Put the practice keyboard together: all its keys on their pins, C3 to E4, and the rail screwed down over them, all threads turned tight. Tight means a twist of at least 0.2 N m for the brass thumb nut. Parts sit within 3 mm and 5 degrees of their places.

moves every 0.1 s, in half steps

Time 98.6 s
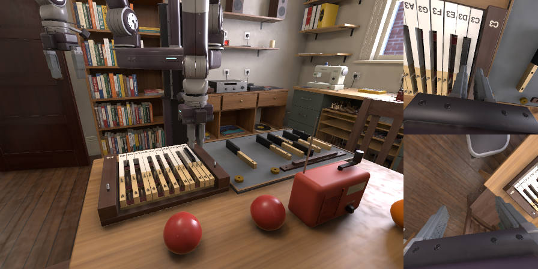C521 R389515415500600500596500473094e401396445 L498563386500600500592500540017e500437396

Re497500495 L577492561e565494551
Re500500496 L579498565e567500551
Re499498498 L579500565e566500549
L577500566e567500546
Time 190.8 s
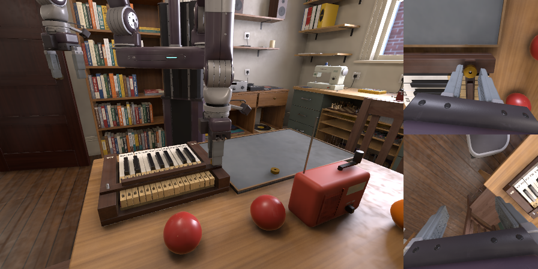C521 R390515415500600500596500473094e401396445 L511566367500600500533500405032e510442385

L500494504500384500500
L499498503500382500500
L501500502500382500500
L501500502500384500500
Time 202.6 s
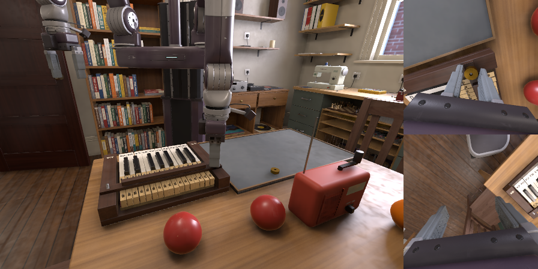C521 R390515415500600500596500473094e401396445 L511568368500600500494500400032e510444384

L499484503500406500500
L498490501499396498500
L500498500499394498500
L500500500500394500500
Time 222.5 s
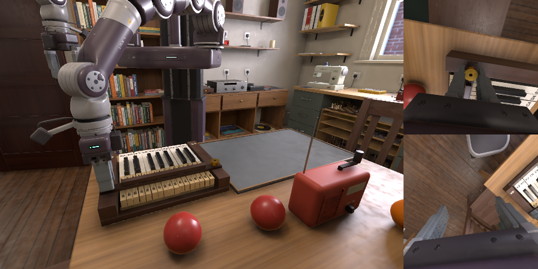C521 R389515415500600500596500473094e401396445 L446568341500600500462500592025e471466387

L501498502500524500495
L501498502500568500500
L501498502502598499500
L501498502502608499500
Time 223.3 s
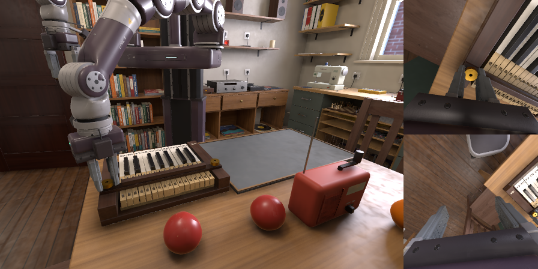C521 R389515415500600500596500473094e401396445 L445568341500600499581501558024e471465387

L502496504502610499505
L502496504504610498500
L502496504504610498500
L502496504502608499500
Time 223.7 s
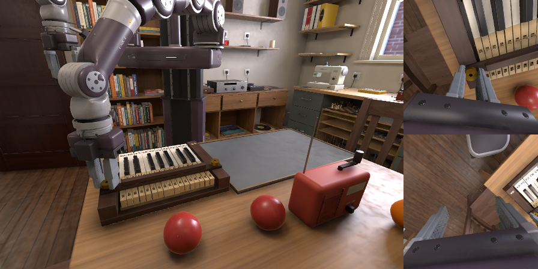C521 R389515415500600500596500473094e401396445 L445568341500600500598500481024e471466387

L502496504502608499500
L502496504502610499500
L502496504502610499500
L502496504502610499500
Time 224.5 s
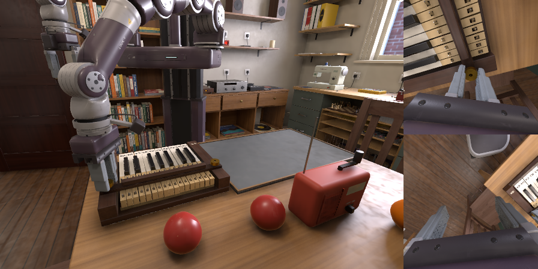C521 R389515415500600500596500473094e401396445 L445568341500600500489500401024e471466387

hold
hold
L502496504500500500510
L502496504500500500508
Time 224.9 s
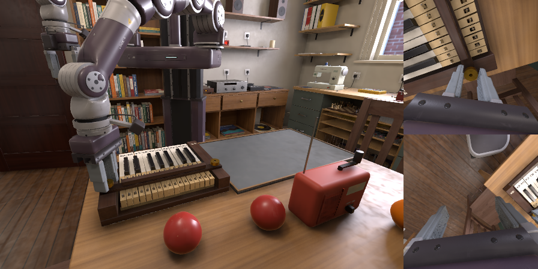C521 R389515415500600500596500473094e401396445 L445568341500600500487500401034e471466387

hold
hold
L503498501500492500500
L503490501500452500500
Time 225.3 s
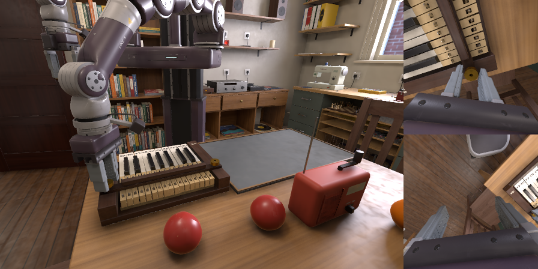C521 R389515415500600500596500473094e401396445 L446568341500600500494500400032e471465387

L501484502500408500500
L501486502497386499500
L501494502497382499500
L501498502498382501500
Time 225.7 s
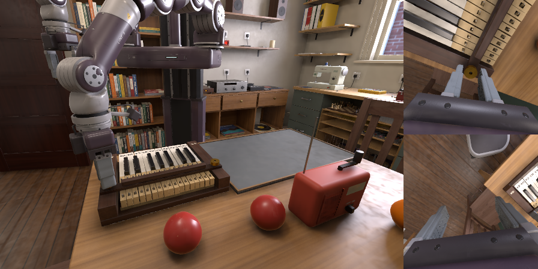C521 R389515415500600500596500473094e401396445 L446566341501600500561499421032e470463387

L501498502498384501500
L501498502498384501500e497498495
L500496500498382501500
L501498502498382501500
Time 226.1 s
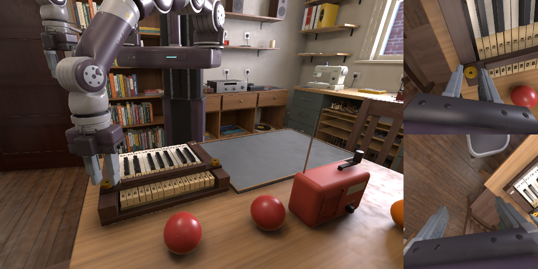C521 R389515415500600500596500473094e401396445 L445566341500600500600500507032e470463387

L501498502498382501500
L501498502498384501500
L501498502498384501500
L501498502498382501500
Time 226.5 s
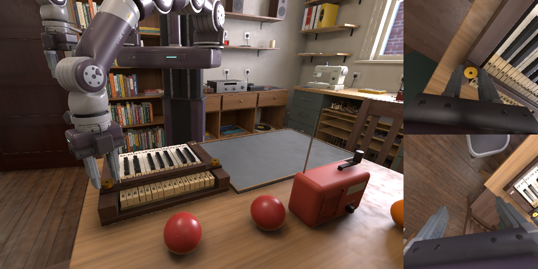C521 R389515415500600500596500473094e401396445 L445566341500600500559500581032e470463387

L501496502498382501500
L501496502498382501500
L501498502497384499500
L501506502497384499500
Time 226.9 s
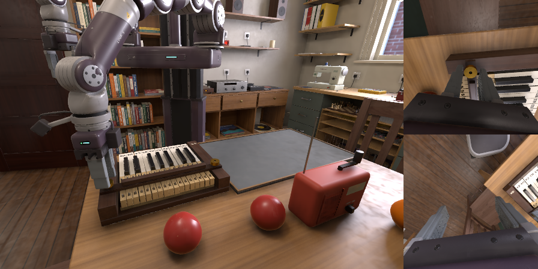C521 R389515415500600500596500473094e401396445 L445566341501600500476500597032e470463387

L501512502498392501500
L501508502498430501500
hold
hold
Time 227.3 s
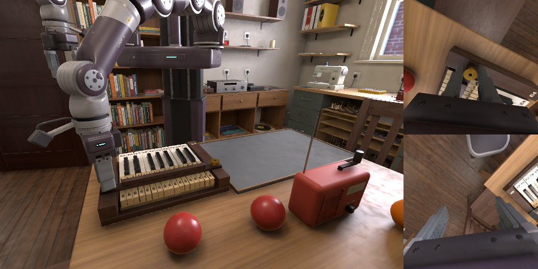C521 R389515415500600500596500473094e401396445 L445568341500600500439500579032e470465387

hold
hold
L503498501500500500495
hold
L501498502500500500495
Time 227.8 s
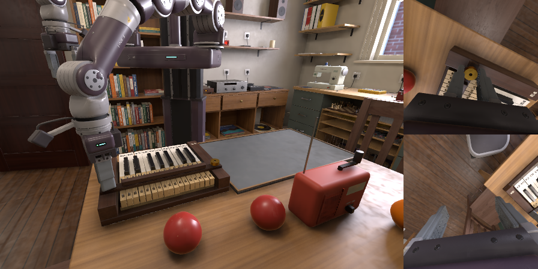C521 R389515415500600500596500473094e401396445 L445568341500600500439500579024e470465387

hold
L501498502500500500495
hold
L501498502500508500500
L501498502500544500500
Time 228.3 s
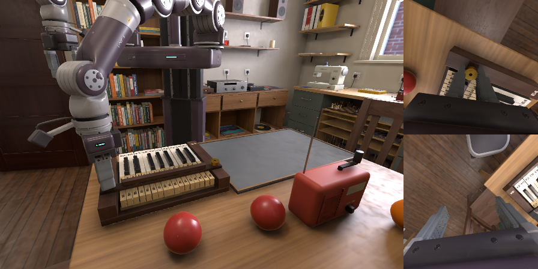C521 R389515415500600500596500473094e401396445 L445568341500600500440500580024e470465387

L501498502500582500500
L501498502502602499500
L501498502502606499500
L501498502503606501500
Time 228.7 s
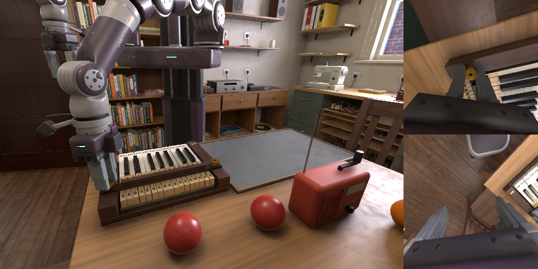C521 R389515415500600500596500473094e401396445 L445568341500600499515501599024e470465387

L501498502503604501500
L501498502502604499500
L501498502502606499500
L501498502502606499500
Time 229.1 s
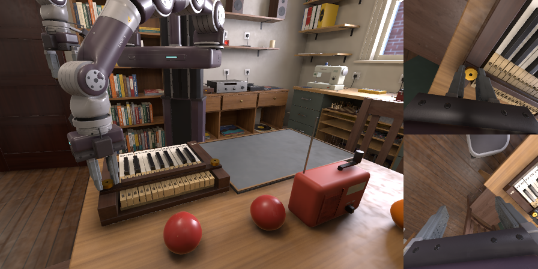C521 R389515415500600500596500473094e401396445 L445568341500600499580500560024e470465387

L501498502502606499500
L501498502502606499500
L501498502504606498500
L501498502502606499500
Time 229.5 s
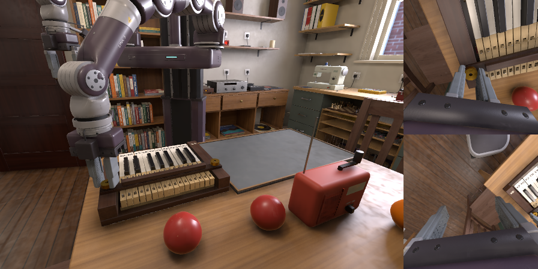C521 R389515415500600500596500473094e401396445 L445568341500600500599500485024e470465387

L501498502502606499500
L501498502502606499500
L500498500500606500500
L500498500500604500500
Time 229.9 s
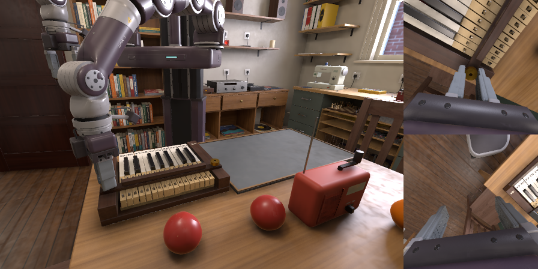C521 R389515415500600500596500473094e401396445 L445568341500600500559500420024e470465387

L498498501502604499500
L499498503502606499500
L499498503501598502500
L499498503501562502500
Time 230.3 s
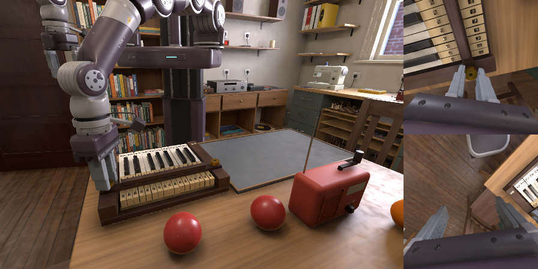C521 R390515415500600500596500473094e401396445 L445568341500600500491500400024e470465387

hold
L499498503500504500500
hold
L499498503500500500510
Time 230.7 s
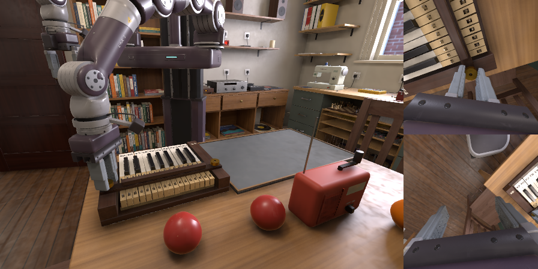C521 R390515415500600500596500473094e401396445 L445568341500600500486500401024e470465387

L499498503500498500508
hold
hold
L503496501500492500500
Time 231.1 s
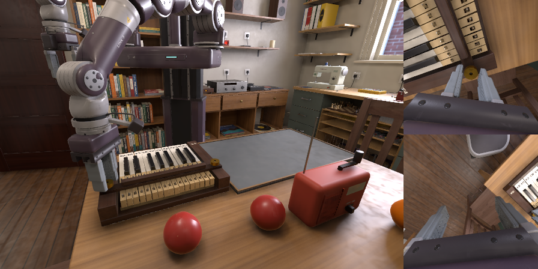C521 R389515415500600500596500473094e401396445 L445568341500600500488500401032e470465387

L503490501500452500500
L503484501498408501500
L501488502498386501500
L501494502498382501500
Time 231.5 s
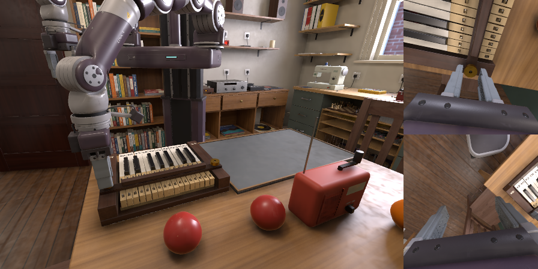C521 R389515415500600500596500473094e401396445 L445566341500600500542500409032e470463387

L502498504500382500500
L501498502498384501500
L501498502498384501500
L501498502498382501500
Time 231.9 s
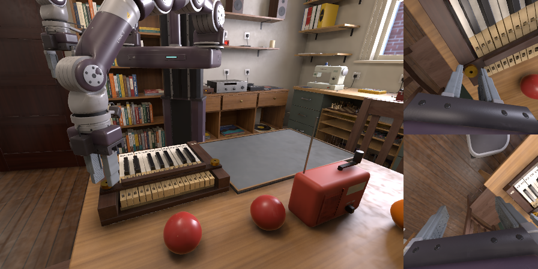C521 R389515415500600500596500473094e401396445 L445566341500600500599500485032e470463387

L504498503498382501500
L504500503498384501500
L501498502498382501500
L501498502498382501500
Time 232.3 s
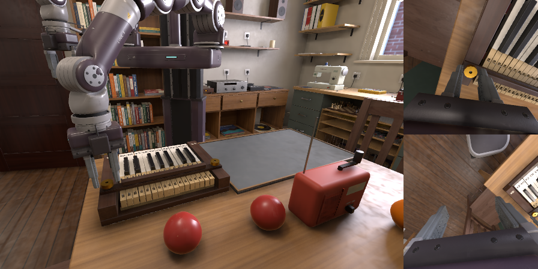C521 R389515415500600500596500473094e401396445 L445566341500600500575500566032e470463387

L501498502498384501500
L501498502498384501500
L501498502498382501500
L503500501498382501500
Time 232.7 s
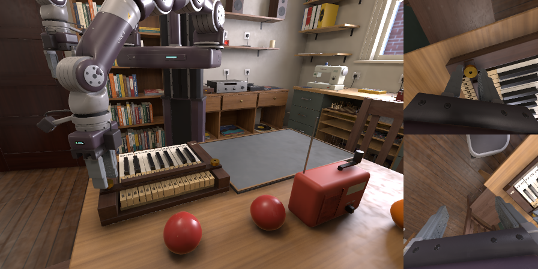C521 R389515415500600500596500473094e401396445 L445566341500600500498500600032e470463387

L503506501498384501500
L501512502498392501500
L501508502499430498500
hold
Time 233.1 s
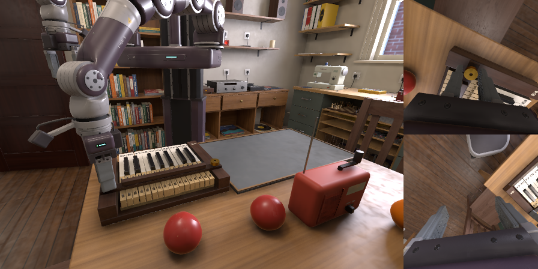C521 R389515415500600500596500473094e401396445 L445568341501600500439500579032e471466387

L501498502500496500500
hold
hold
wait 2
L501498502498500501495
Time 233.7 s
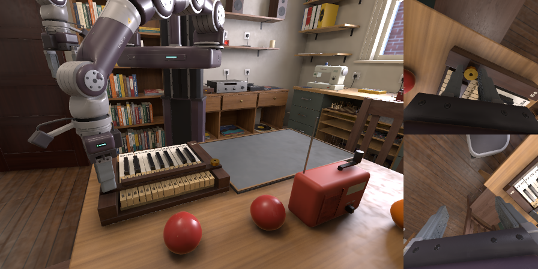C521 R389515415500600500596500473094e401396445 L445568341500600500439500579032e471466387

hold
L501498502500500500495
L501498502500500500495
L503498501500500500495
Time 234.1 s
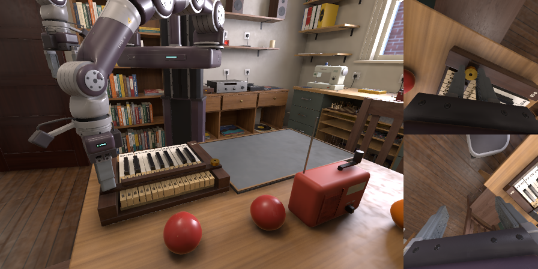C521 R389515415500600500596500473094e401396445 L445568341500600500439500579024e470465387

hold
L503498501500524500495
L503498501500566500500
L503498501502596499500
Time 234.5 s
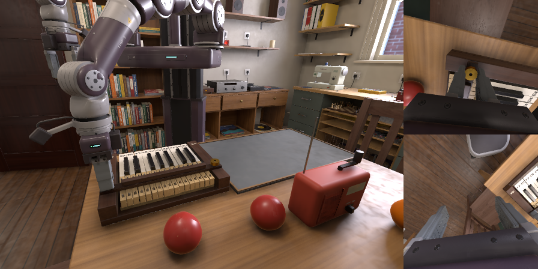C521 R389515415500600500596500473094e401396445 L445568341500600500466500594024e471465387

L503498501502606499500
L503498501502606499500
L503498501503606501500
L503498501503606501500
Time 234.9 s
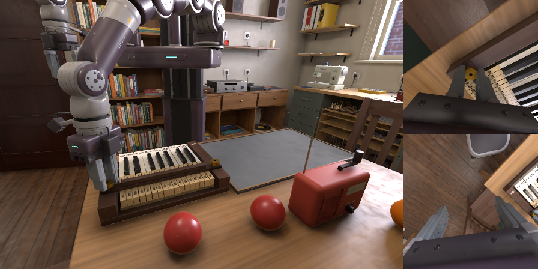C521 R389515415500600500596500473094e401396445 L445568341500600500542500591024e471465387

L503498501502606499500
L503498501502606499500
L503498501502608499500
L503498501502608499500
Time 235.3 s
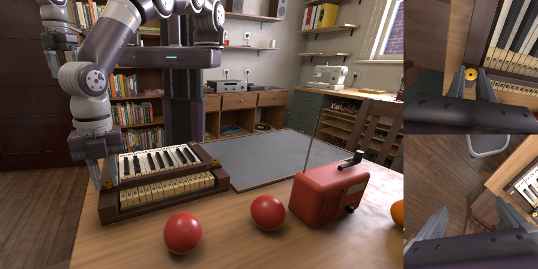C521 R389515415500600500596500473094e401396445 L445568341500600500594500534024e471465387

L503498501502606499500
L503498501502606499500
L503498501502606499500
L503498501502606499500
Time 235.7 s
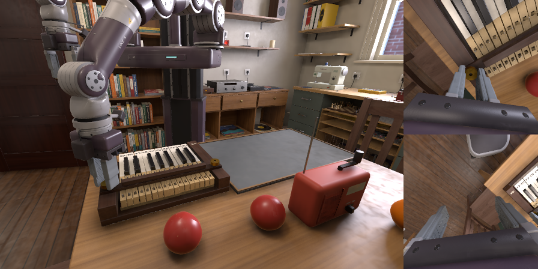C521 R389515415500600500596500473094e401396445 L445568341500600500590500457024e471466387

L503498501500606500500
L503498501500606500500
L503498501500604500500
L503498501502604499500
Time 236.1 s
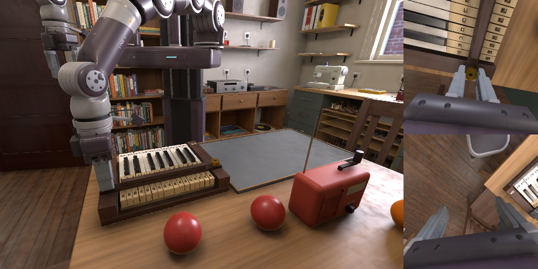C521 R389515415500600500596500473094e401396445 L445568341500600500534500406024e471465387

L503498501502606499500
L501498502500582500500
L501498502500540500500
hold
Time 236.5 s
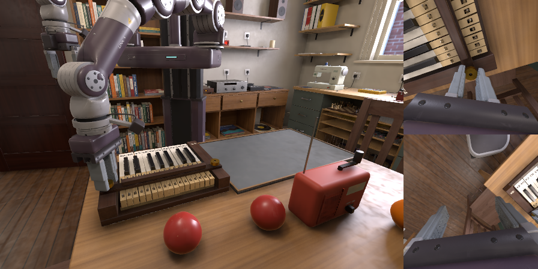C521 R389515415500600500596500473094e401396445 L445568341500600500487500401024e471466387

L503498501500502500500
hold
hold
L503498501500500500510
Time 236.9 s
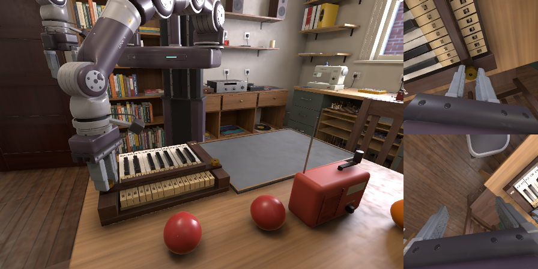C521 R389515415500600500596500473094e401396445 L445568341500600500487500401024e471466387

L501498502500500500508
L501498502
hold
L501494502500474500500
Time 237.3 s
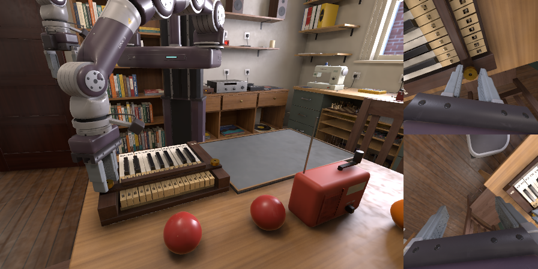C521 R389515415500600500596500473094e401396445 L445568341500600500487500401032e471466387

L501486502498426501500
L501484502498394501500
L501490502498384501500
L502498504500382500500
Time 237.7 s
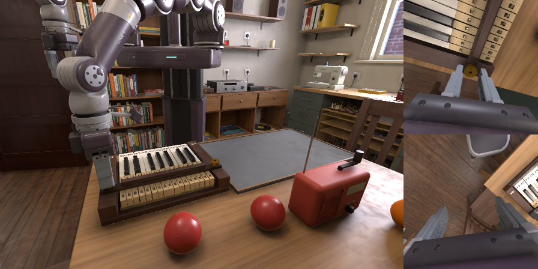C521 R389515415500600500596500473094e401396445 L445566341500600500561500420032e471463387

L502500504500382500500
L501498502498384501500
L501498502497384499500
L501498502498382501500
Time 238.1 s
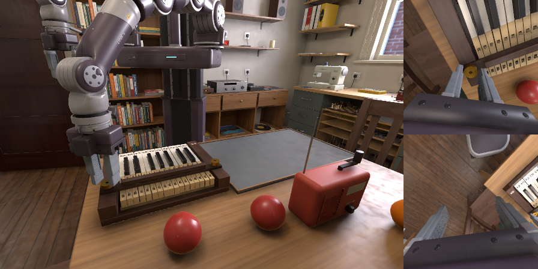C521 R389515415500600500596500473094e401396445 L445566341501600500600499495032e470464387

L501498502498382501500
L503498501498384501500
L501500502498384501500e497498495
L501500502498382501500
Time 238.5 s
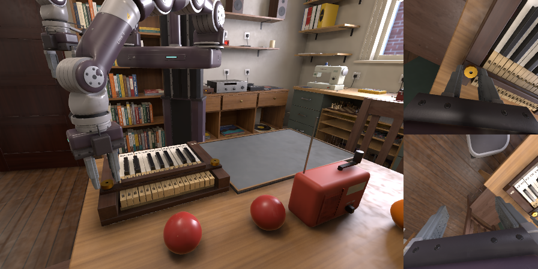C521 R389515415500600500596500473094e401396445 L445566341500600500568500573032e470463387

L501498502498382501500
L502498504498382501500
L502498504498382501500
L501502502498384501500
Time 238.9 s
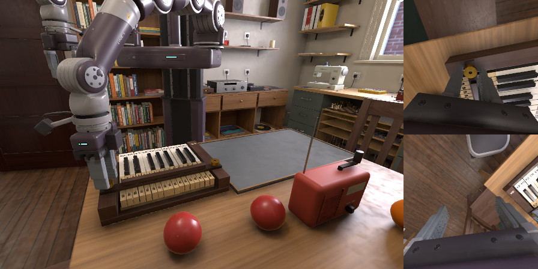C521 R389515415500600500596500473094e401396445 L445566341500600500487500599032e470463387

L500510500497384499500
L501512502497408499500
L501504502498454501500
hold
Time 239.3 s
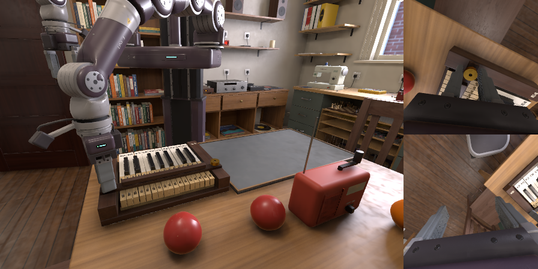C521 R389515415500600500596500473094e401396445 L445568341500600500439500579032e470465387

hold
hold
L503498501500502500495
hold
